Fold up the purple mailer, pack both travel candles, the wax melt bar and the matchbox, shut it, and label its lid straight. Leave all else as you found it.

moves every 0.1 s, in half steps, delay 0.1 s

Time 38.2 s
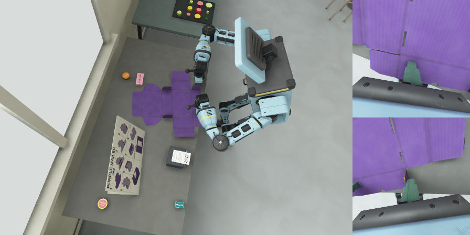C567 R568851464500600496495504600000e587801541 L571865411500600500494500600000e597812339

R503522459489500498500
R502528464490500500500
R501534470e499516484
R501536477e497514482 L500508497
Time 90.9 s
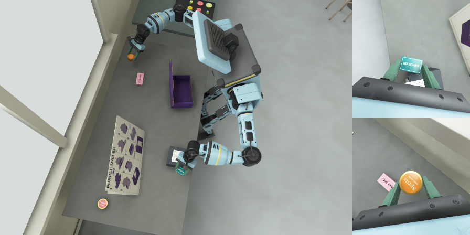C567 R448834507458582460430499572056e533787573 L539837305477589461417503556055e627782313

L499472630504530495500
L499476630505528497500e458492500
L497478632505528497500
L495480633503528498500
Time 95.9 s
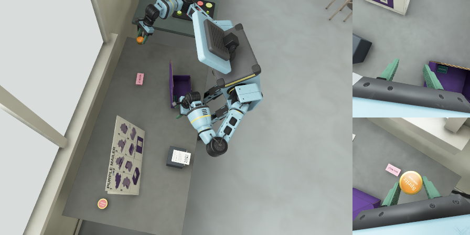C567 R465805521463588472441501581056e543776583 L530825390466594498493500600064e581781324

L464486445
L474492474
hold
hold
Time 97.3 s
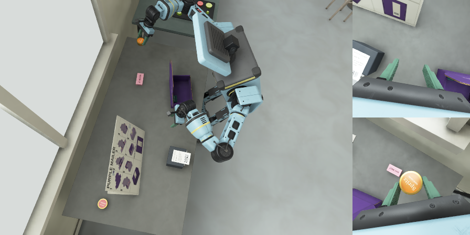C567 R466805518462588473442501582056e544777580 L522823376466594498494500600064e587780317

B505519492
B506521491
B506523490
B506525489
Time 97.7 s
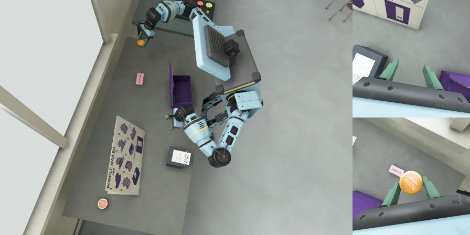C567 R467805514462588474445501583056e547777574 L520823370466594499497500600064e583780310

B507526489
B508528488
B508530487
B509532486
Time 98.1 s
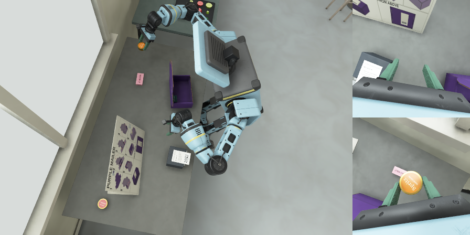C567 R469805507461588475448501585056e550777565 L516823362466594500501500600064e577780299

B509533485
B509534485
B510536484
B510538484
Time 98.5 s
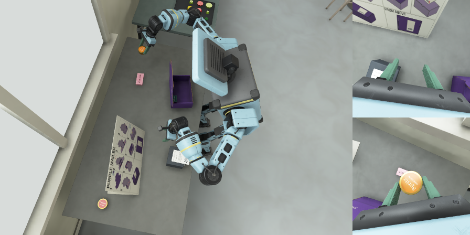C567 R470805499460588477452501588056e554777553 L511823351466594501505500600064e570780287

B510538483
B511539483
B511539483
B511539483
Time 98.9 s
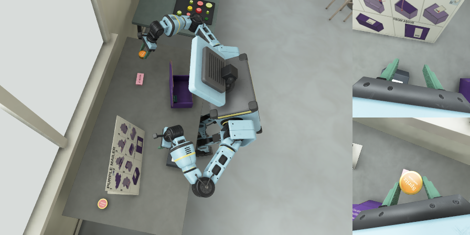C567 R471805489458588479456501590056e558777540 L504823340466594503510500599064e560780272

B511539483
B511540482
B511540482
B511539483
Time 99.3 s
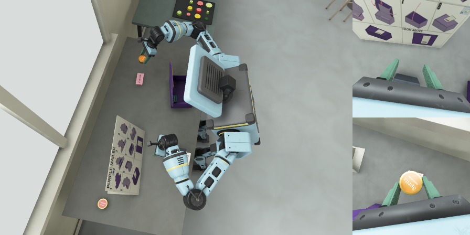C567 R472805480457588481461501592056e561777525 L497823329466594505516500599064e549780258

B510538483
B510538483
B510538484
B510537484
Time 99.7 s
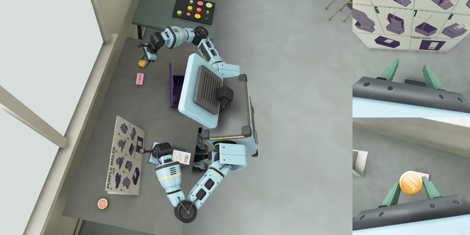C567 R472805470456588483466501594056e564777511 L489823318466594507521500598064e537780245

B510536484
B510534485
B509533486
B508531486
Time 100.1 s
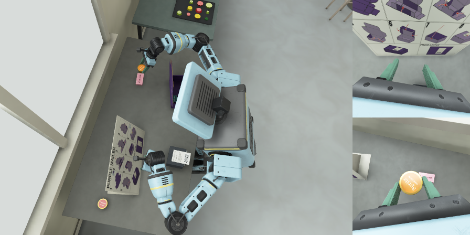C567 R472805461456588486470501596056e565777497 L481823308467594508525500597064e526780233

B508530487
B508528488
B507526489
B506524489
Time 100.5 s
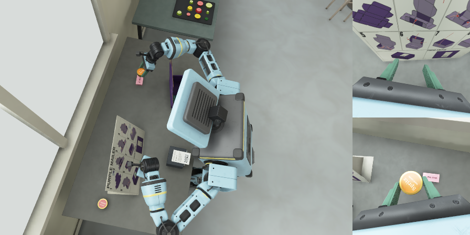C567 R471805454455588487474501597056e566777486 L475823301467594510529500596064e516780224

B506522490
B506521491
B505518492
B504515493
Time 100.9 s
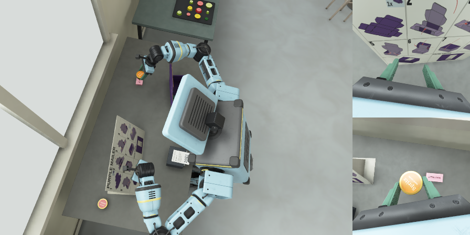C567 R470805449455588489477501597056e566777478 L470823296468594511532500595064e508780217

B503513494
B503511496
B502508497
B501506498
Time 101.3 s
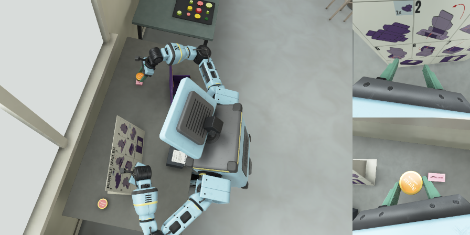C567 R470805446455588489479501598056e566777473 L467823292468594511533500594064e504780213

hold
hold
hold
hold
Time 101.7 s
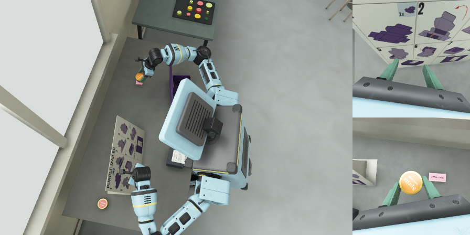C567 R470805445455588490479501598056e566777471 L467823292468594511534500594064e503780212

hold
hold
R546478502502502499500 L489488449500496500530
R592458506500504497500 L478478396500492500500
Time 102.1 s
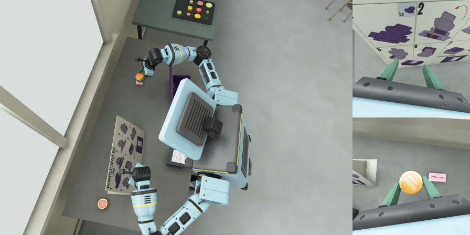C567 R471805445455589490479501598056e566777471 L466823291468594511534500594066e503780212

R614446506500504497500 L476474372500492500500
R613448504499502496500 L475478378500492500500
R608450507501502494500 L463494382500490500500
R606452509501504494500 L456514389500490500500
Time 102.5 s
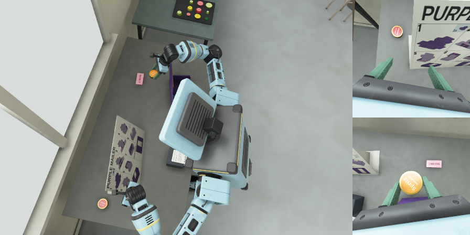C567 R495794446456589491482501598056e583776474 L460818264467594509527500596094e519780198

R609452506501504494500 L447546410500492500500
R613452504501504494500 L438578436500492500500e502510499
R613462501500506493500 L436600464499492498500
R608480500501508492500 L439602486500494500500
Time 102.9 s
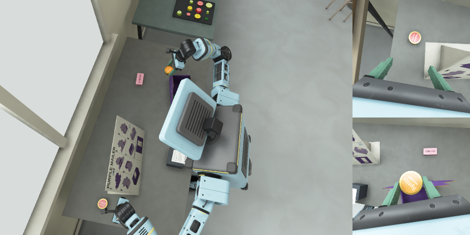C567 R519784446459591494485500599056e599776474 L447830246467594507521500598094e526782194

R579532508501506492500e571524487 L452588497
R544586518500504493500e579532481 L466564500498498501500
R520612525499504496500e574530477 L482534503498498501500
R510616528500504497500 L492510503
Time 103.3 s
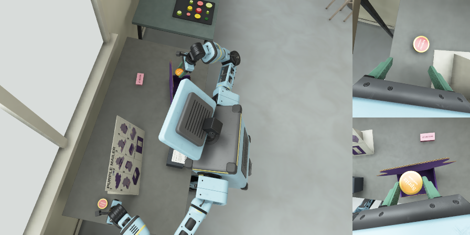C567 R533794449463593496489500599056e615781471 L438847245467594506519500598094e519787198

R505616528
R502614528502502499500
R501614529e528504485
R501612529500502497500e519504492
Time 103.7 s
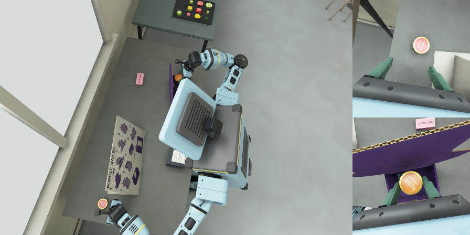C567 R534820455465594497492500600056e627783465 L438847245466594506518500598094e519787198

R502590523e509502496
R501564516e506500498
R500534510
hold
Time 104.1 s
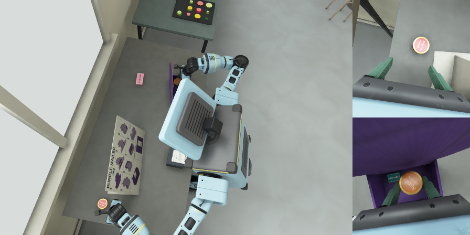C567 R534838459466594497492500600056e630784464 L438847245466594506518500598094e518787198

hold
hold
hold
R486530498
R474562494
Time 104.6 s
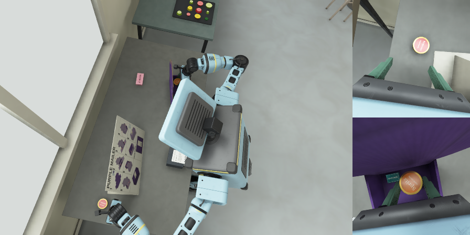C567 R534839460466594498492500600056e630784464 L438847245466594506518500598094e518787198

R478576496
R489576498e475502513 L500500500
R496566498e480506509
R496554498
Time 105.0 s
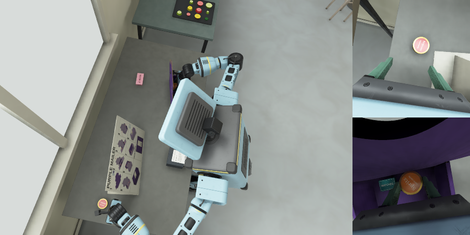C567 R530855459466594498492500600056e623783467 L438847245467594506518500598094e518787198

R497538500
R500520500500500500510
R503510500
hold
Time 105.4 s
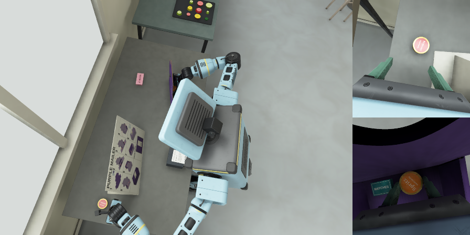C567 R529862459466594498492500600064e620783469 L438847245467594506518500598094e519787198

hold
R498500501
hold
hold
hold
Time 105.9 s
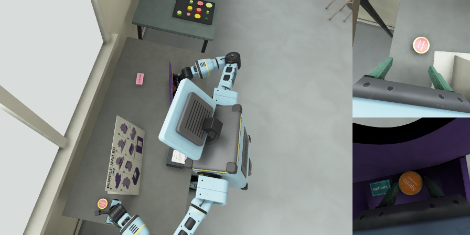C567 R529863459466594498493500600066e619783469 L438847245467594506518500598094e519787198

hold
L486508508500514500490
L472518515500530500500
L465522520500536500500
L466520521500534500500
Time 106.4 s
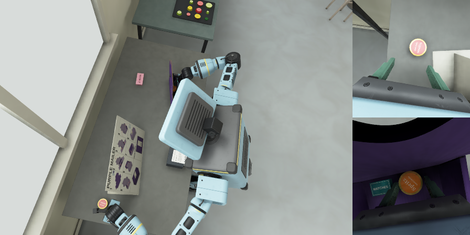C567 R529863459466594498493500600066e619783469 L434850247468594511532500595084e516788200

L468520520501534502500
L468522517500534500496e471506525
L468532517500528500500
L471540518500518500500
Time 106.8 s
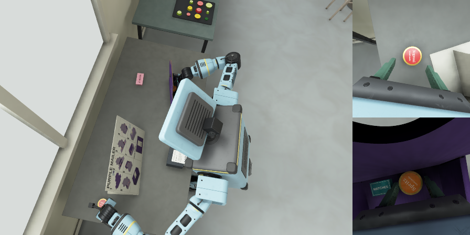C567 R529862459466594498493500600066e619783469 L427855252471594519555500584080e510790205

L480540514500510500500
L489528508500504500493
L495518503
L500510503500498500481
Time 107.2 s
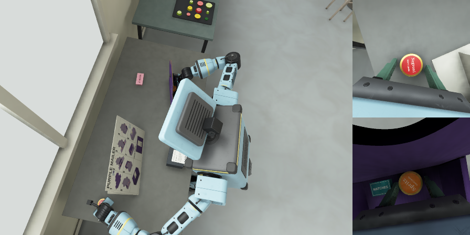C567 R529863459466594498493500600066e619783469 L423862254473594521561500580073e505794210

L500504500
L500502500
L500502500500500500495
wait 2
R500456500 L503450490500496500500
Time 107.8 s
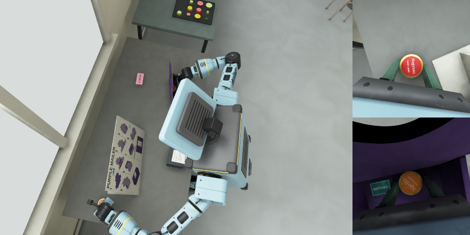C567 R529862459466594498493500600066e619783469 L423863255473594520560500580056e505794211

R503412500e531502485 L506400477500488500500
R510396500 L514382454501476502500
R516402501 L522394433500464500500
R517422500 L524400422500458500500
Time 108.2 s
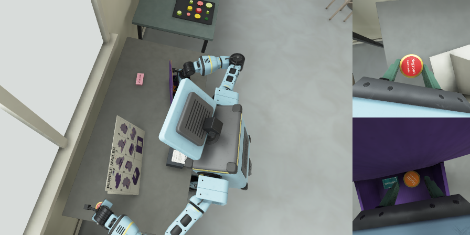C567 R531845459466594498493500600066e625783467 L425844247470594517549500587056e509788206

R513444501e518508490 L525406424500458500500e539462468
R507470503 L521422436500466500500
L515444455500476500500
L507472478499486498500
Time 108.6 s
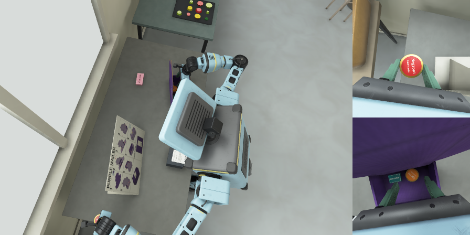C567 R533834459466594497492500600066e629784465 L430825232466594508523500597056e518781198

L501492494
hold
hold
hold
B500498501
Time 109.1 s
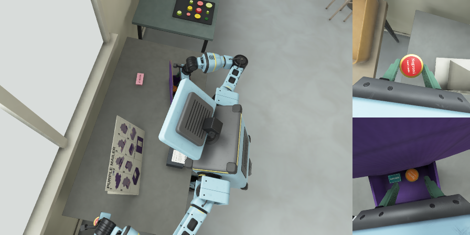C567 R533835459466594497492500600066e629784465 L430823231467594507519500598056e519780198

B499496501
B498494502
B497491504
B496488505
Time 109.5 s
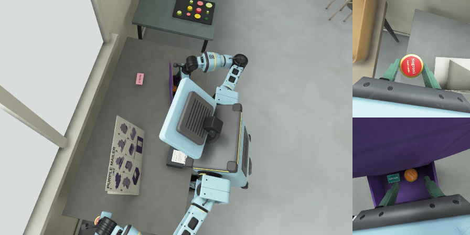C567 R533835461466594497492500600066e629784466 L432823232467594506519500598056e520780199

B496485506
B495483507
B495480508
B494478508
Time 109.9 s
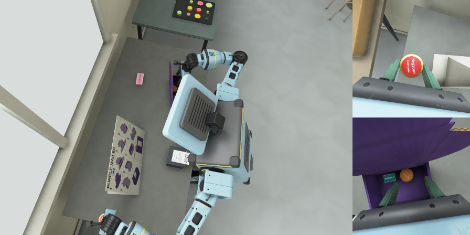C567 R534835466466594497490500599066e629784472 L437823235467594506517500599056e525780203

B493476509
B492474510
B492472511
B492470512
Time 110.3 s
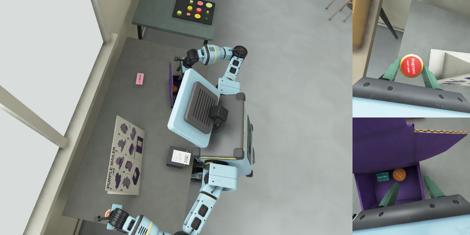C567 R535834474466594496487500599066e630784483 L445823240466594505514500599056e534780211

L500500500 B491469513
B491467513
B491466514
B490464514
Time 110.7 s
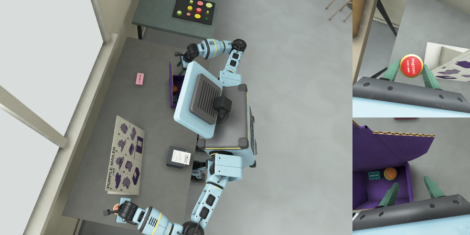C567 R536834485466594494483500599066e630784497 L455823248466594504510500600056e544780222

B489463515
B489462515
B489461515
R500500500 B489460515
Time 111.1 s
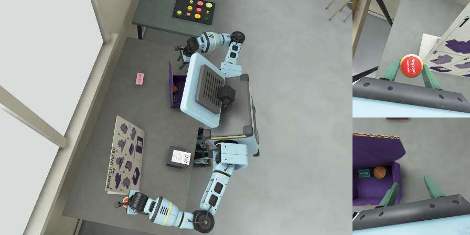C567 R536834497467594493479500598066e630784514 L466823257466594502505500600056e557780235

B489460516
B489460516
B489461516
B490461516
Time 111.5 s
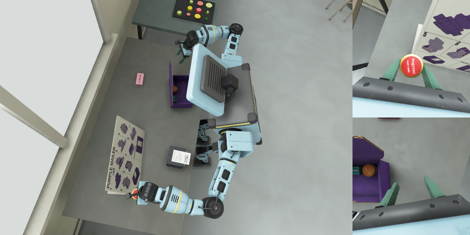C567 R536834511467594491474500597066e629784532 L477823267466594500501500600056e569780249

B490461516
B489461515
B489462514
B489463514
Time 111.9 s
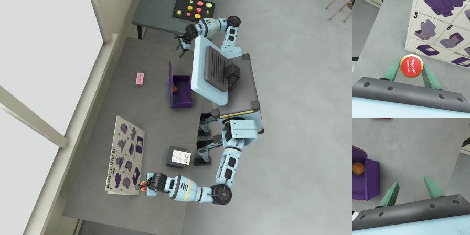C567 R535835524468594490470500595066e627784549 L488823278466594499496500600056e580780264

B490464515
B491465514
B491467513
B491469512
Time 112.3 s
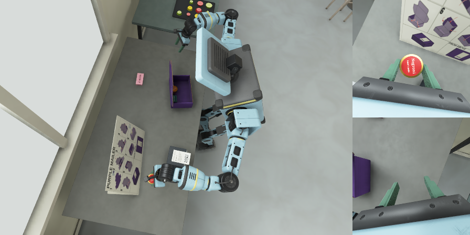C567 R534835536468594488465500594066e624784565 L497823288466594497491500600056e590780279

B491470512
B492472511
B493474510
B494477509
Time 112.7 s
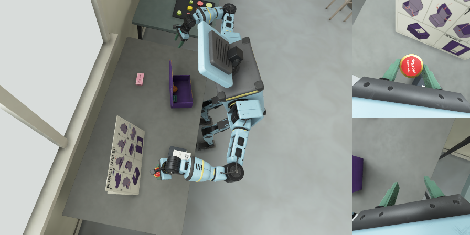C567 R532835545468594487462500593066e621784578 L505823296466594496488500599056e598780291

B494479509
B494481508
B495483507
B496486505
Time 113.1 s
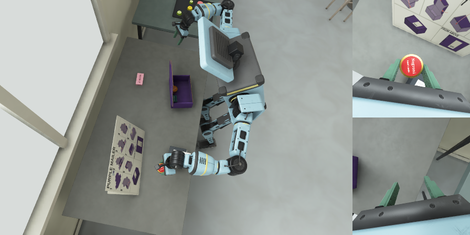C567 R531835552469594486460500592066e619784588 L510823302466594495485500599056e604780300

B497488504
B498491504
B498494503
B499497501
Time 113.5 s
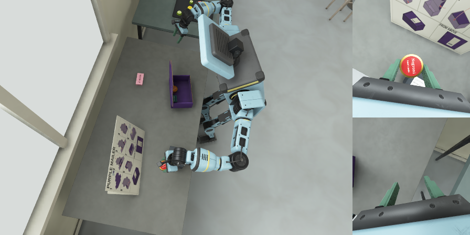C567 R530835556469594486459500591066e618784593 L512823306466594495484500599056e606780305

hold
hold
R465506461500484500520
R433512425500468500500
